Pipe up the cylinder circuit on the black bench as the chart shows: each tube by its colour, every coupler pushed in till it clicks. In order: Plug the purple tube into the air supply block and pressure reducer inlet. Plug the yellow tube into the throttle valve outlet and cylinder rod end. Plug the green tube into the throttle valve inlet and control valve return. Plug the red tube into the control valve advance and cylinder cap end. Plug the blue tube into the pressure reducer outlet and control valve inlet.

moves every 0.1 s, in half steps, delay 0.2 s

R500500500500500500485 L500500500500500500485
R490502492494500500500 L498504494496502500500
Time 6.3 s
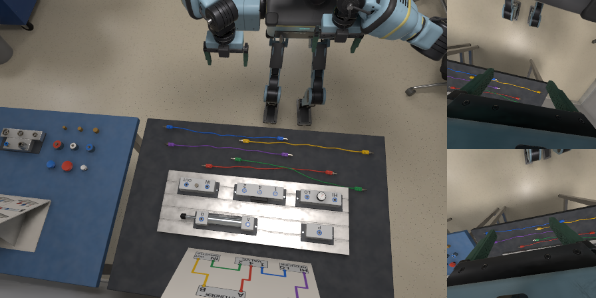C567 R481722420500600500599500489110e441677484 L566716422501600500599500489110e634697411

R477506479488502502474 L496508486492504502474e508494504
R457508463476502505500 L491514476484506504500e516490508
R441508448466502505484 L491518464476508505484e520482513
R424506438458500507500 L489520452470512505500e520492507
R410502430450496511484 L489520442464516505484e518504502
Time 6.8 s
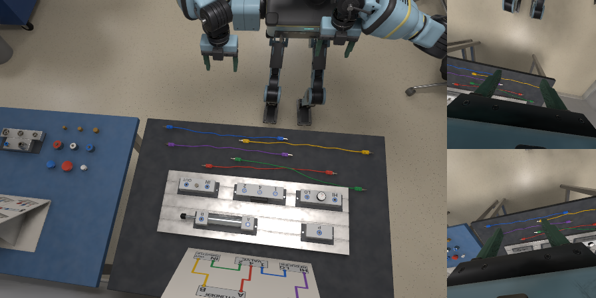C567 R473723413498599484599500488066e436681487 L565719417498599489599500485067e636695413

R406496428446492515500 L488518434460522505500e518514496
R404488430444490519484 L488512432458526505484e520516495
R408480436443488523500 L486504432456528505500
R414476442443484525500 L486498432452530503500
R439480458459486521500 L489494450464524501500
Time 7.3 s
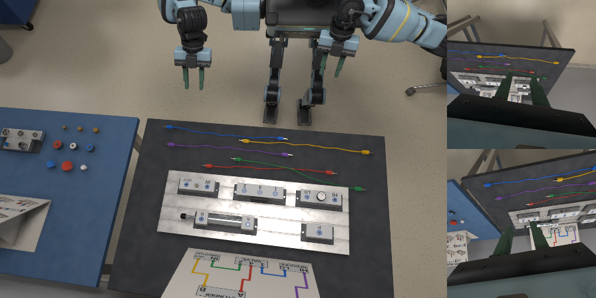C567 R451722396489582444599508492035e427693493 L562723402489591459595497468035e640697413

R473490481480492511500e494514516 L495496478484512500500
R496496496494498504500e510476518
Re516462518
Re520458515
Re522456515
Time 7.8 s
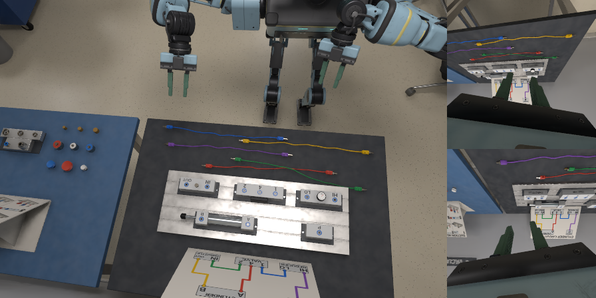C567 R441719389486564425598518497035e422703499 L560722393481581444589490456035e644700412

Re524458513
R490490490488494506490 L496496488488508500490
R469480475470484519500 L487488466470522499500
R461474467459478529500 L481480454456532497500
R469470469455474533500 L477474457452538495500
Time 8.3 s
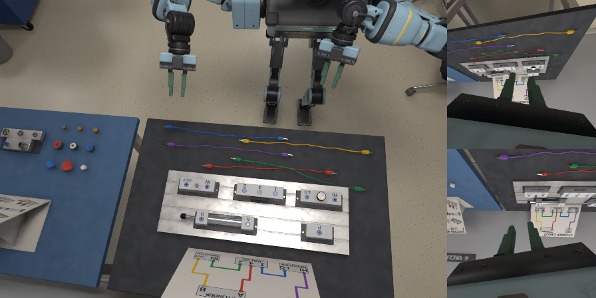C567 R440718387486559420598522499025e426694503 L560721392479577440587487453025e644700412

R485468474455472535500 L477468465452540495500e530512505
R501470480457470537500 L475464475452540493500
R516474486459470537500e482580500 L472462485452540493500
R530476489459468539500 L470462495452540493500
R544478495461468539500 L472462503452542493500
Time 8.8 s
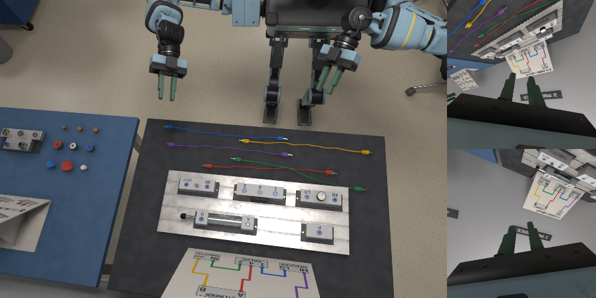C567 R435710380497519402585552508025e417718505 L553713382457548424565458437025e651704413

R554484501463468539500 L472464513452542491500
R562490504465466539500 L471464523452540491500
R568494510465466541500 L471466531452540491500e522512507
R572500514467466541500 L473470539454540489500e524508509
R578504518467466541500 L475474545454540489500e524508509
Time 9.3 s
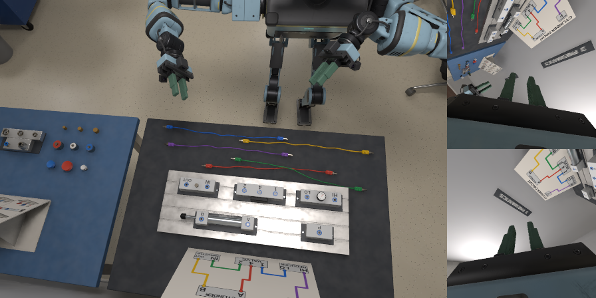C567 R450705380529486405554584504025e416727506 L544703386428517433534424445025e659710414

R583510520467466541500 L477478551452540491500e522508509
R585514524467464541500 L481482554452540491500
R585522528469464541500 L486488560452540489500
R583530532469464541500 L490494564454538487500
R581532534469466543500 L492500566454538487500
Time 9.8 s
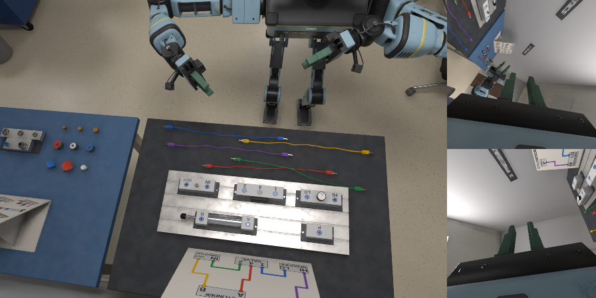C567 R472708386564478426519597487025e415736499 L539697400408500460510403476025e665711417

R577538534469466543500 L496506566454538489500
R573542536469464543500e507528456 L502514566454538487500
R567548536469464543500e507528460 L508520564454538487500
R559550536469464545500e509524456 L514526564454538485500
R553556533471464545500 L518532560454538485500
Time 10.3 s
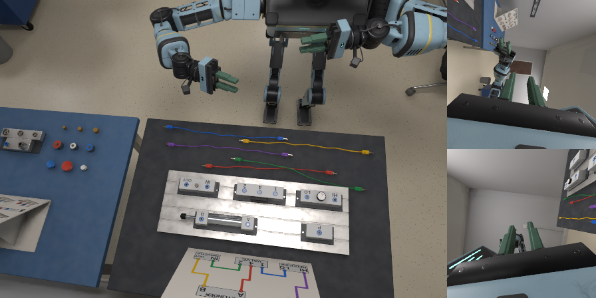C567 R493718396590491456489591460025e416747488 L538700417400501494497402519025e670703424

R545558531473466545500 L521538553456536483500
R537562531473466545500 L525546547455536481500e509468528
R525560527473466545500 L531550541455534481500e508490516
R517562522475466547500 L537556533455534479500e510500510
R506562518477466549500 L543560523455532477500e510504508
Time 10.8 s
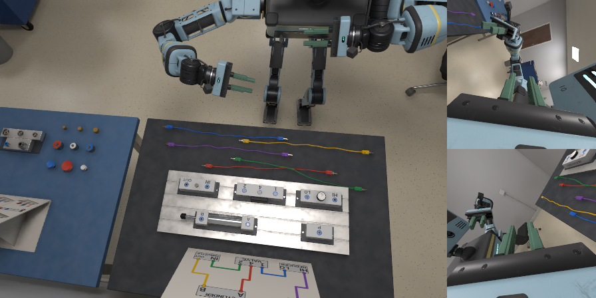C567 R504732403596520482474571434025e419751478 L544709430404518521496417555025e673694432

R496558514477466549500 L546562515455530475500e510506506
R484556508477468551500 L550564505457530475500e512514500
R474552505479470553500 L556564495459528473500e512520496
R464544499481470553500 L562564484459526469500e514526494
R452538495483472554500e511472464 L567564474459524467500e512530492
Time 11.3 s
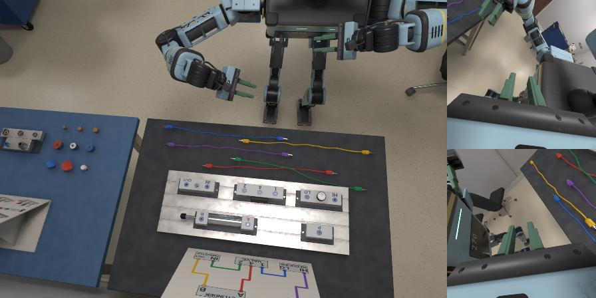C567 R503748407580559501471540413025e423751467 L557725435419548533502446584025e676696433

R442528490485474556500e511468468 L573560462459522465500e512532492
R432516486487476556500 L579554454461520463500e512532492
R424502484487476556500e511460472 L587548446463516459500e512534492
R418490484490480558500e506440484 L590542440465512457500e510534492
R418478484491486556500e504430492 L590532440469508459500e508530494
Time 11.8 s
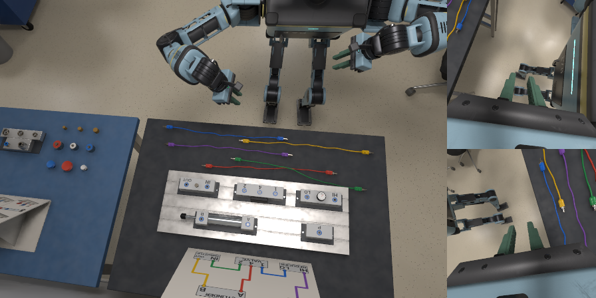C567 R488756404540591505481514403025e426744458 L576741426446581524510478597025e680704432

R422470486495490550500e504434498 L585522446473504463500e508524498
R436470492497492538500e502446502 L569514456481502468500
R454474495499496528500e502454506 L549508467487500476500e500498502
R472484497498498518500e500464508 L530502481492500486500
R488492498e500484504 L514500494496500494500
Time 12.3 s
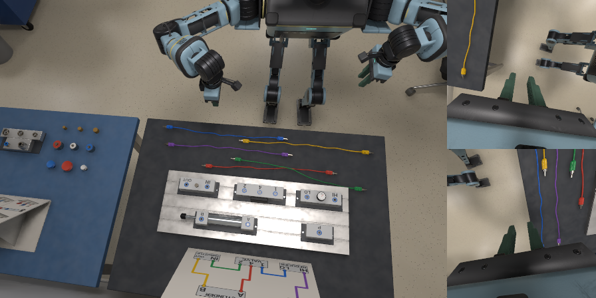C567 R468750401497600502489501401025e427728456 L598748412477597505511498599025e683711431

hold
hold
hold
hold
hold
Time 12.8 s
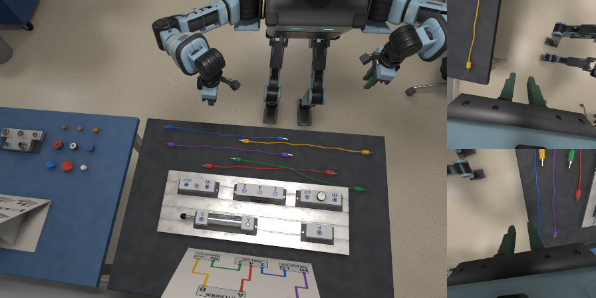C567 R466748401491600501489500401025e427724457 L601748410481598502511500599025e683711432

R502502500
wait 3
B502498500
B510494499
B521487499
R498504494 B532480498
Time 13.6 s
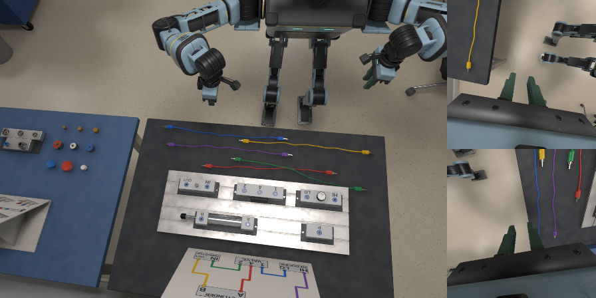C567 R466748400491600501489500401025e427724456 L600748410481598502511500599025e683711431

B540474498
B547470497
B551467497
B553466497
B553466497
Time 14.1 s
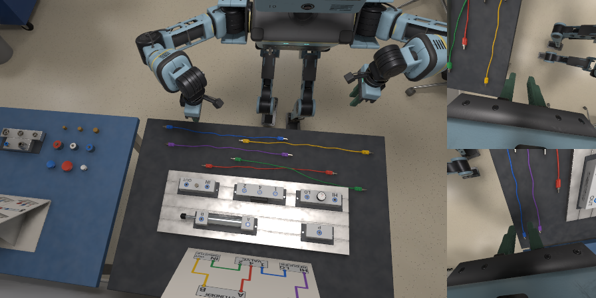C567 R448748380491600501488500401025e409724436 L582748388481598502512500599025e665711409

B549468497
B544471497
B537476498
B528482498
B518489499
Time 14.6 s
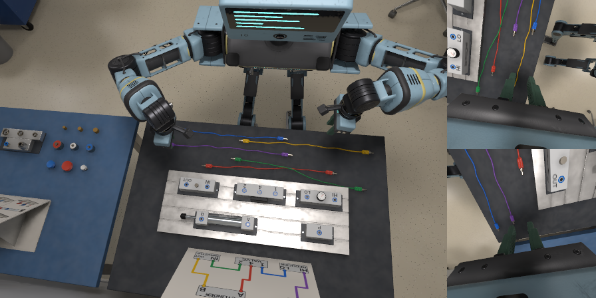C567 R428749359492600501487500401025e392724418 L563748366481598503513500599025e648711388

hold
hold
hold
hold
hold
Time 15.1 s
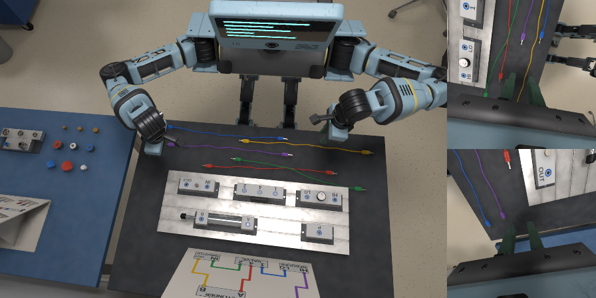C567 R424749354492600501487500401025e386724410 L558748360481598502513500599025e641711380

hold
hold
hold
R498502508500500504500 L488502500500500494500e484500482
R496502516500500508500 L476502501498500488500e463498465
R495506522502500514500 L466506501497500480500
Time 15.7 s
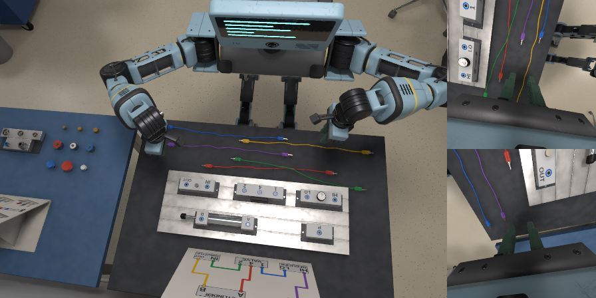C567 R424749354492600501487500401025e386724410 L558748360481598502513500599025e641711380

R495510526502500518500 L462510499497500472500
R497514530503500522500 L456516499495500466500
R495520534503500524500 L450520501495500464500
R495526534505500526500 L450528501495500464500
R497532534505500526500 L450534501495500464500e385470469
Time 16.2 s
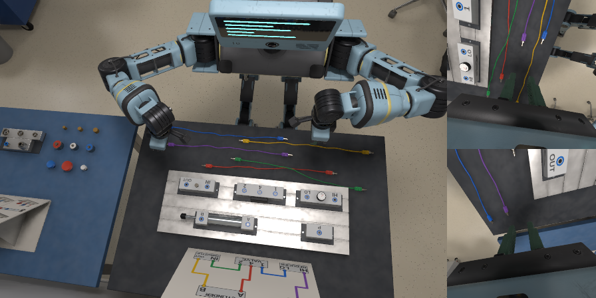C567 R423751360478597503487500401025e385720413 L549750360502600500513500599025e624706369

R499538532503498526500 L452540501495500462500e381468479
R497542532503498524500 L456542501495500462500
R495546528505500524500 L460548501495500464500
R495550524505500524500 L468554501495500464500
R495552520503500522500 L476556499495500466500
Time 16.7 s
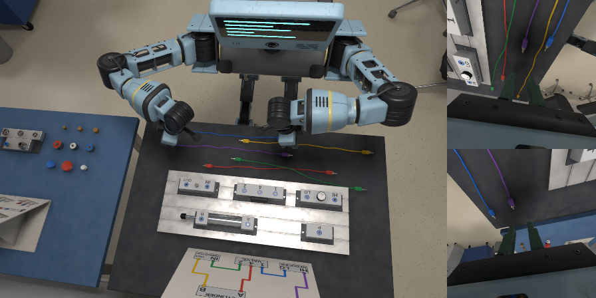C567 R421760369455589505488500401025e386717414 L537760360537593496512500599025e593699360

R492552516503500520500e510502482 L484554500495500472500e420516500
R494548510e510496486 L492550500498502484500e448510503
R494542506500500506500e506496492 L498544500498502494500
R496530504e502500496 L502534500500500498500
R498520502e500502498 L502522500
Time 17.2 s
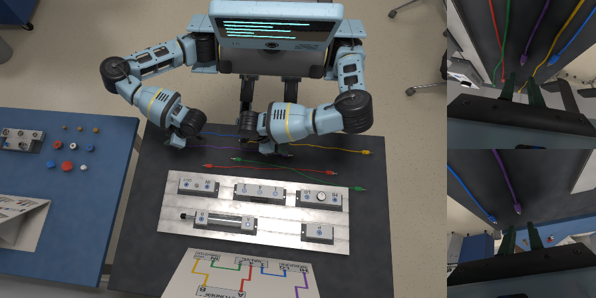C567 R420774374440579508487500401025e388717409 L531774360560579492512500599025e570703359

hold
hold
R500500500 L500500500
hold
hold
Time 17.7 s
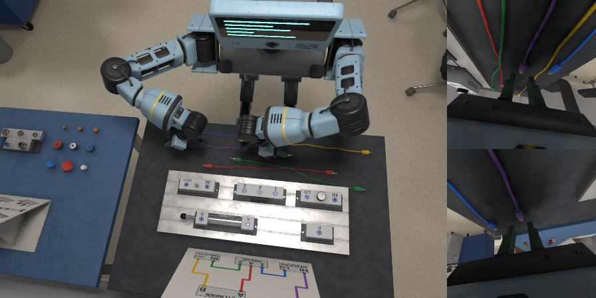C567 R419779374439579508487500401025e389717408 L531779360561579492512500599025e568706358

hold
hold
R498498500
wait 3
R504508500 L502508498
R508516498500498500500 L502516498
R506522498 L502522498
R504524498 L502524500
